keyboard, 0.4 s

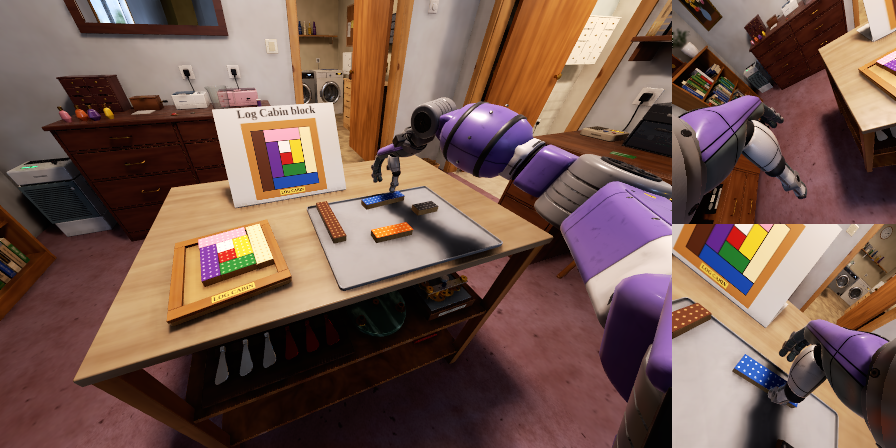R 143 303 595, -1 100 0, -44 -1 90, 54, tips 15 12 124, 24 81 126, 6 81 126, -10 40 66. L -481 130 -20, 0 100 0, 58 0 -81, 96, tips 15 12 123, 21 -106 124, 4 -106 125, -12 -107 122. Base. Head -35 37. Camera 376, 0 61 79, 100 0 0

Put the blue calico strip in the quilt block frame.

R> d3 f3 w2 e2 x1
